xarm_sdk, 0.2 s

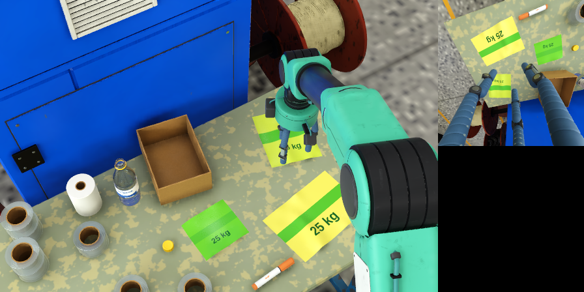R 682 -284 292, 0 -1 -100, -46 89 -1, 68. Camera 70 262 1521, 48 -27 -83, -51 -86 -2
arm.set_servo_cartesian([682.4, -284.0, 292.3, -179.6, -0.5, -152.3])
arm.set_gripper_position(455)

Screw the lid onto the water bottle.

arm.set_servo_cartesian([689.9, -228.2, 275.9, -179.8, 0.2, -144.3])
arm.set_gripper_position(388)
